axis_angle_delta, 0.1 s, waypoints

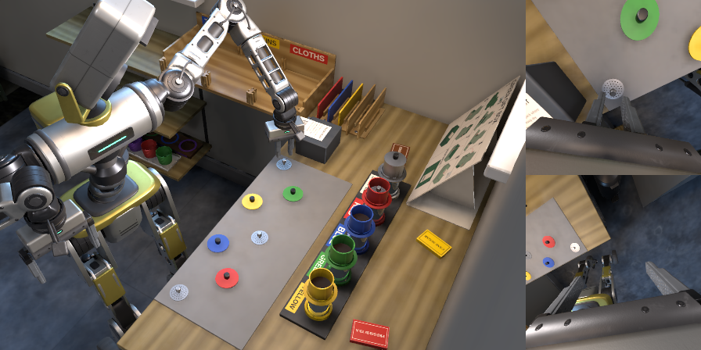R 287 -227 348, 0 0 -100, 0 -100 0, 110. L 176 507 66, 0 0 -100, -47 -88 0, 28. Base. Camera 994 -350 1209, -50 47 -73, 69 72 -2

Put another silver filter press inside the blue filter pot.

right position: 0.0 0.0 0.0
left position: 0.0 0.1 -0.2; rotation: -0.35 -0.38 0.86 0.5
base: 0.0 0.0 0.0
